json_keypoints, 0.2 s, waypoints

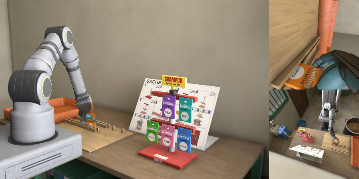R 523 249 66, 74 -2 -67, 3 100 0, 52, tips 13 7 104, 18 73 105, 3 71 105. Base. Camera -361 -738 481, 77 61 -19, 62 -78 1
{"arm": {"points": [434.4, 250.8, 147.0, 522.1, 212.4, 66.1, 524.1, 284.9, 66.3], "thumb": [12.6, 7.0, 104.4], "index": [17.8, 73.3, 105.2], "middle": [3.4, 70.8, 105.0]}, "base": [0.0, 0.0, 0.000]}

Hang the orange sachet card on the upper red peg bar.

{"arm": {"points": [421.9, 249.7, 183.7, 509.9, 219.4, 102.9, 511.4, 275.9, 103.1], "thumb": [12.8, 15.3, 104.3], "index": [17.5, 66.9, 105.3], "middle": [3.6, 68.9, 105.3]}, "base": [0.0, -0.8, -0.001]}
